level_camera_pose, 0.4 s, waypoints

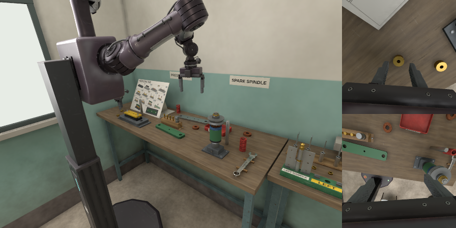R 94 243 929, 0 100 0, 87 0 -49, 110. L -513 517 1546, 0 100 0, 1 0 -100, 45. Base. Camera 561, -3 37 93, 100 8 0
R523561482500600500587500451110 L372629637500600500501500400045 B500500500

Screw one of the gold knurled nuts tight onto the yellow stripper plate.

L372636637
